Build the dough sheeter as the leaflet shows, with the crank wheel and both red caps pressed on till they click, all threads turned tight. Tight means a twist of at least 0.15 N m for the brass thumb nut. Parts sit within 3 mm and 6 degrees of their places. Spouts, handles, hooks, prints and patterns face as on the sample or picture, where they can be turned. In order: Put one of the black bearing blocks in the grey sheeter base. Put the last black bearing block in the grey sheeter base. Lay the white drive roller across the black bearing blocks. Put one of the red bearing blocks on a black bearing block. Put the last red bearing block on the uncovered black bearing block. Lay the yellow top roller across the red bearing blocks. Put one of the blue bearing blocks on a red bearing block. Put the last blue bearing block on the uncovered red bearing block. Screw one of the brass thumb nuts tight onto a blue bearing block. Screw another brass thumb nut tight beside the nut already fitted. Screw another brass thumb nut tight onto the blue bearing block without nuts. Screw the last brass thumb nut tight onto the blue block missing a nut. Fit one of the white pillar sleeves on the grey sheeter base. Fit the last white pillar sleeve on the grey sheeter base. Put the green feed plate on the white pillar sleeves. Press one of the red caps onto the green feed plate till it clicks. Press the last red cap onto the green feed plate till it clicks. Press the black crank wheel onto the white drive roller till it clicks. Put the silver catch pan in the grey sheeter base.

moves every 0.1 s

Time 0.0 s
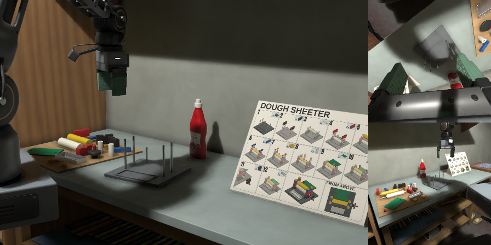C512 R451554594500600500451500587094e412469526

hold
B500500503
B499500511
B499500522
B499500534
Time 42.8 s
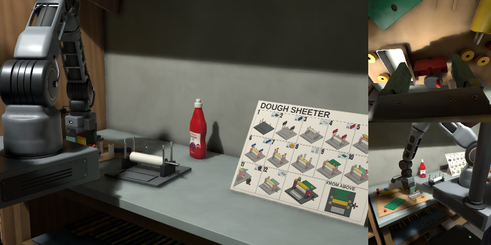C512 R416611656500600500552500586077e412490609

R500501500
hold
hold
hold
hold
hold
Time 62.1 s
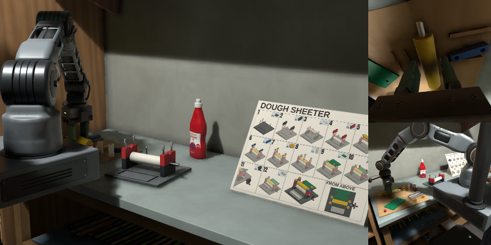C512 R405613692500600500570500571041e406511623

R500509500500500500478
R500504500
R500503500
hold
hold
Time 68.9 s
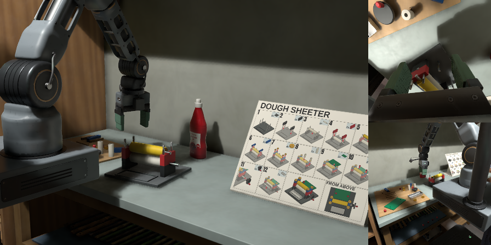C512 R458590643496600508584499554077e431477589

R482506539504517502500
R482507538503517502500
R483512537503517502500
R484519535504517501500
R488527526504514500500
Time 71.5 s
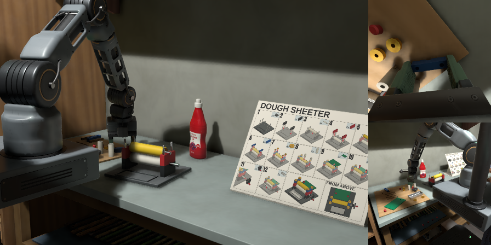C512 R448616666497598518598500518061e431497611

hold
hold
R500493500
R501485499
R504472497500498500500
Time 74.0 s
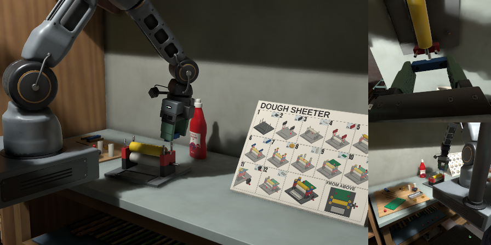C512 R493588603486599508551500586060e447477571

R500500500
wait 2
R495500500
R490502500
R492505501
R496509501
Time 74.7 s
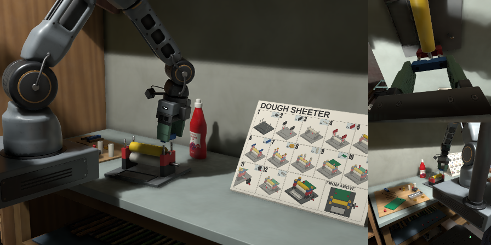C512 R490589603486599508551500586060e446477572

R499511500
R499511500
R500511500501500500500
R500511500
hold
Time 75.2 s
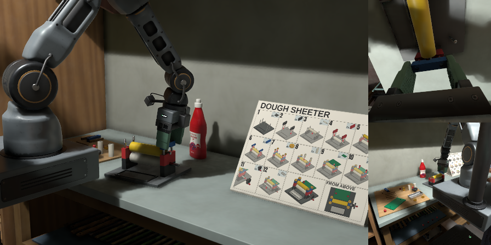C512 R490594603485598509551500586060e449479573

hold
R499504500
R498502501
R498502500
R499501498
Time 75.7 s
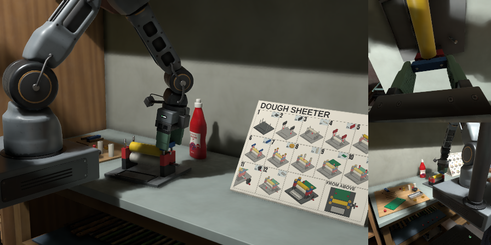C512 R489594603486599509551499586060e449479573

R500500498
R502500498
R503500499
R503500501
R502500502
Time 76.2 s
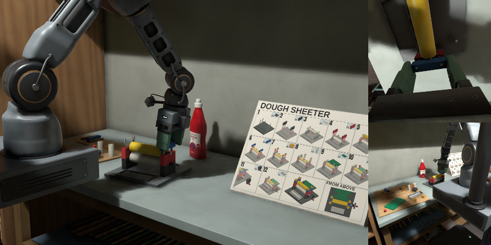C512 R490595603485598509551500586060e450479573

R501500503
R499500502
hold
R500500500
R501501499
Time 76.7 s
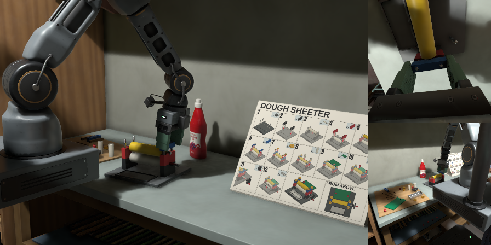C512 R490595603486599509551499586060e449479573

R500501500
R500500500
hold
hold
R501503500
R501505500499500500500
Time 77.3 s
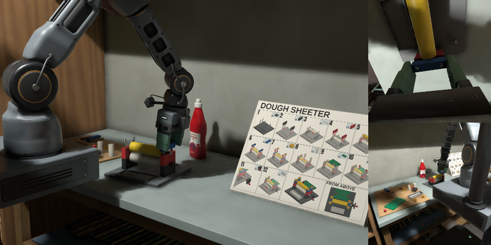C512 R490595603486599509551499586060e450480573

R501505500499500499500
R500504500500500499511
R500503500500500499500
R501503500
R500501500
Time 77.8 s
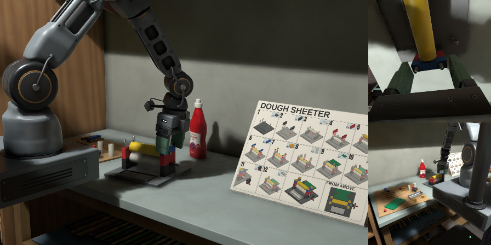C512 R490598603487599508551500586071e451481574

hold
hold
hold
hold
R500492500
R500483500
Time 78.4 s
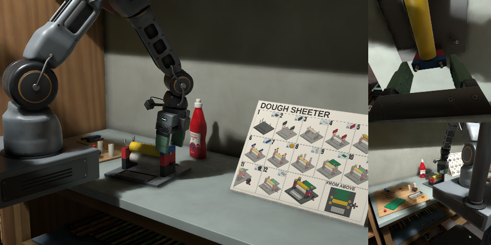C512 R490595603487599508551499586071e450480574

R499469502
R496459506500500501500
R487463517501500502500
R478476529501501502506
R472493538501501502500
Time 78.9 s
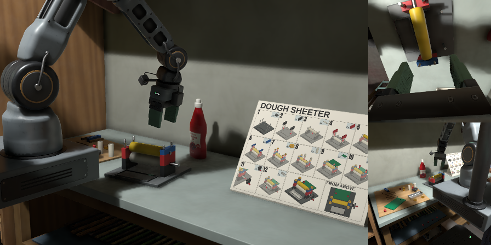C512 R483579612485598510552499585071e439473571

R469505542501501502500
R468512544501500502500
R468513545502500502500
R467512545502501503500
R467512545
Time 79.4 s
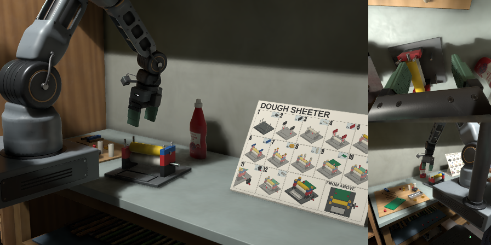C512 R466585636482598512553500585077e436476583

R468513545502501502500
R468513545502501502500
R468512545502501502500
R467512545502501502500
R467513545502501502500
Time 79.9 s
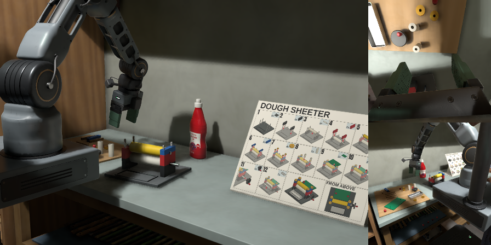C512 R448591661479597514554499584077e431483597

R468513545502500502500
R468512545502500503500
R468512545
R468513545501501502500
R468513545502501502500
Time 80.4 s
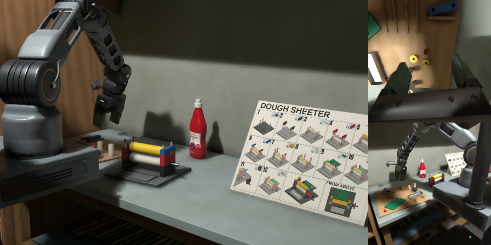C512 R430598685475595516555500584077e425495611

R468513544502501502500
R468513544502501502500
R471514540502501502500
R476514534
R485513522
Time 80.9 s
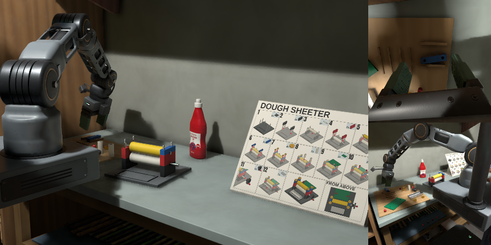C512 R415604706473594518556500583077e418513623

R493511512501500501500
R498506505
R500503502
hold
hold
hold
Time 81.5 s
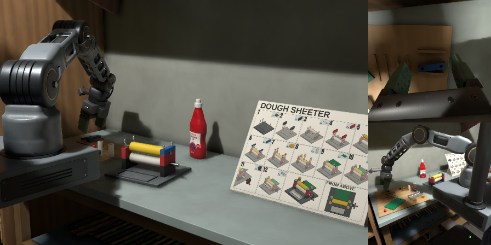C512 R414607708472594519556500583077e417517625

R500505500
R500510500
R500515500
R500515500
R500512500
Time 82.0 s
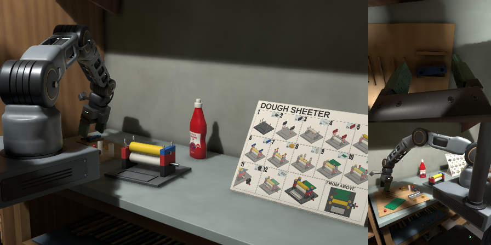C512 R414612707472594519556500583077e418521626

R500508500500501500472
R500505500
hold
hold
hold
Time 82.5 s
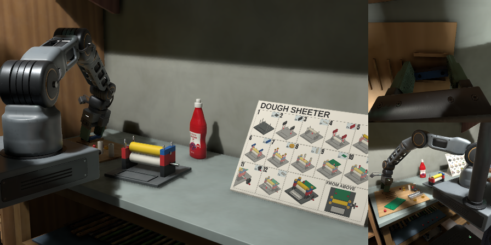C512 R414615708472594519556500583061e418523626

hold
hold
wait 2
R501494500
R502486498
R506478488
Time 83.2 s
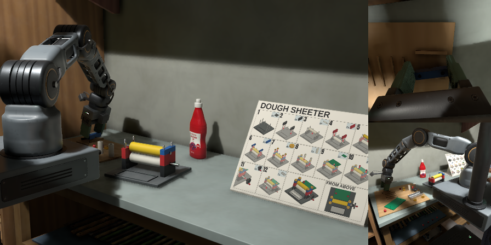C512 R414611707472594519556500583060e418521626

R512474477500499500500
R519478466
R523484458500499500500
R524487454500499500500
R524488454
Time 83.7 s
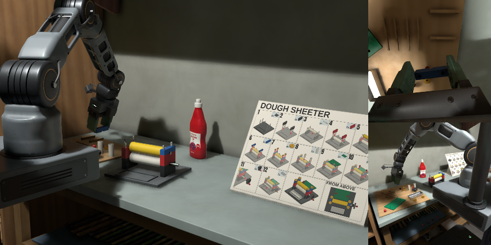C512 R425601686472594520555499583060e423500615

R525488454499499500500
R525488454499498500500
R525488454
R524489455
R525489455499499500500
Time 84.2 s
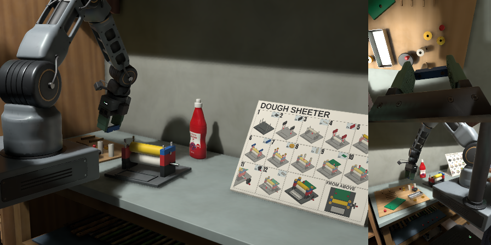C512 R438594662472594519554499584060e429485601

R525488454
R525488454500499500500
R525488454500499500500
R525488455499498500500
R524489456
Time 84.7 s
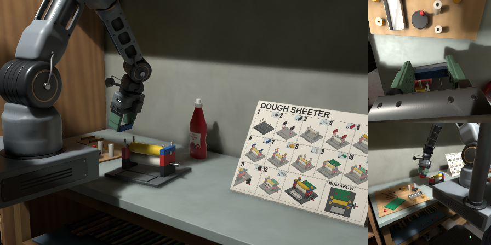C512 R452587637471594518552499586060e433476585

R522492459
R519495465
R513500477
R508504489
R503504496
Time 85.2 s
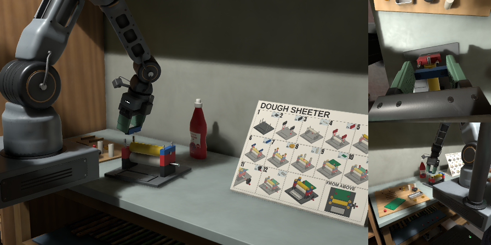C512 R459587623471594518552500586060e435473577

R502502498
hold
hold
hold
R494500500500499499500
R490502500
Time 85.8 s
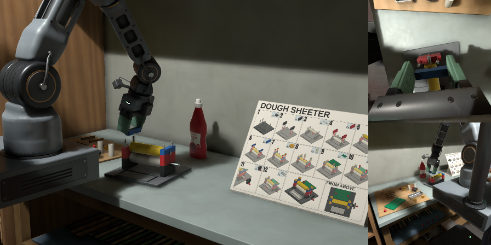C512 R458587623471594517551500586060e435473577

R492505500
R496509501
R498511501
R499511500
R500511499
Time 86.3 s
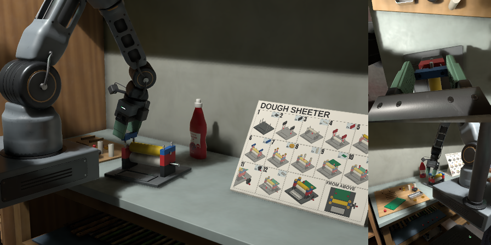C512 R456592623471594517551500586060e436474580

R501511500
hold
R500502500
hold
hold
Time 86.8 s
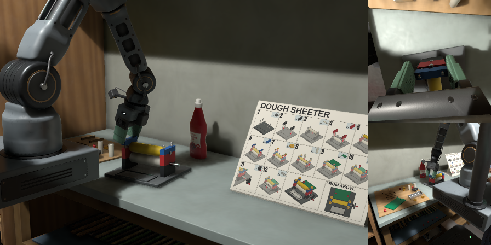C512 R456595623472594517551500586060e437476581

R500502500
R500504500500500501500
R500505500
R500504500501500501511
R500503500
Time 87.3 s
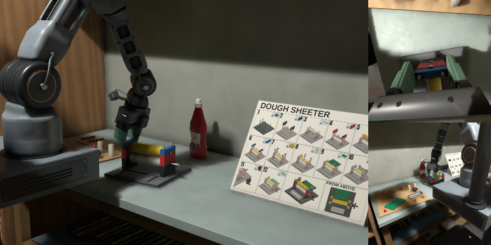C512 R456596623470594518551500586060e439477582

R500502500
hold
hold
hold
hold
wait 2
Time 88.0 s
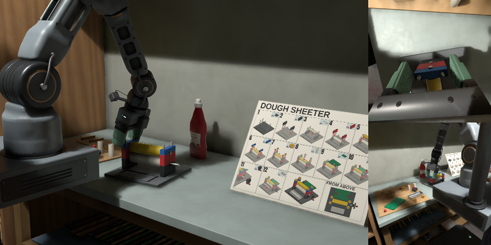C512 R456597623470594518551500586071e439477583

R500493500
R499485500
R494483500499496499500
R488486500498491498468
R482494500498487497500
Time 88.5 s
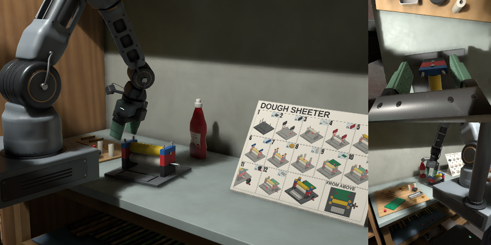C512 R453591623471594515545500589071e434474580

R479501500499484496500
R477506501499482495500
R476508501498481495500
R476508500499482495500
R476508500500482496500
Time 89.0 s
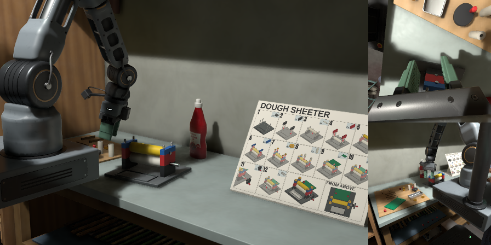C512 R441593624476597504514500599039e428473583

R477508501500482495500
R477509501500482495500
R477508501500482495500
R477508501501482495500
R476508501501482496500
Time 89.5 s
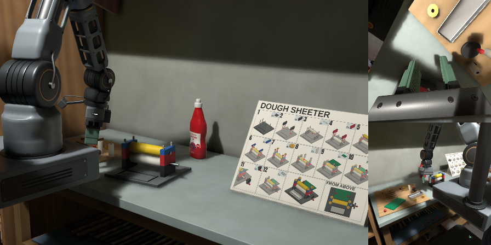C512 R428598624486599497480500598039e421474588

R476508501501482496500
R477508502502482496500
R477509502502482496500
R477509502502482496500
R477509502503482496500
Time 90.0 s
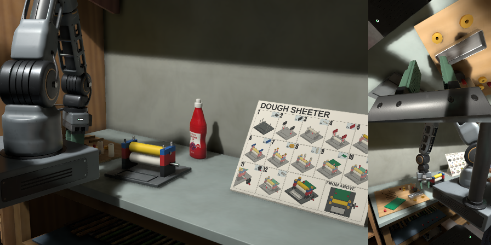C512 R415603626495600497448500585039e413475592

R479510501503484496500
R482511501503486497500
R488509501502490499500
R494507501501495499500
R497505501
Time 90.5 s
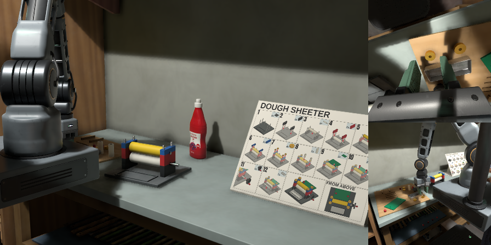C512 R407608626500600501430500572039e407478596

hold
hold
hold
R501505500
R501510499
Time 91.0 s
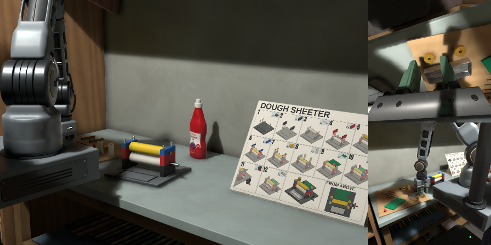C512 R407610626500600501430500572039e407479598

R500514500
R500515500
R500512500
R500508500500499500472
R500505500
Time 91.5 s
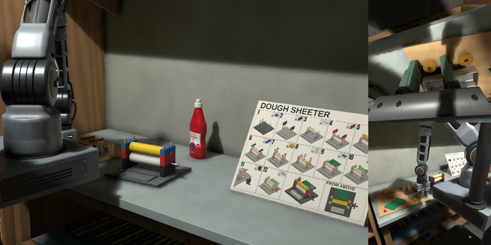C512 R406616626500600501430500571039e406484604

hold
hold
hold
hold
hold
hold
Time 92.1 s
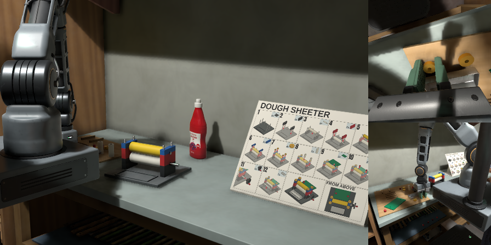C512 R406616626500600501430500571021e406484604

R500494500
R501485500
R502472499500498500500
R505462498500495500500
R515459495500491500500
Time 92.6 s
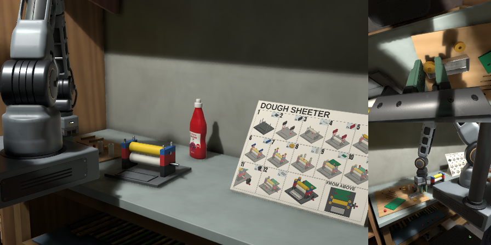C512 R408603626500600501426500567021e407476594

R527463491499487500500
R538472488499484500500
R544482486500483500500
R547488485500483500500
R549490484500482499500
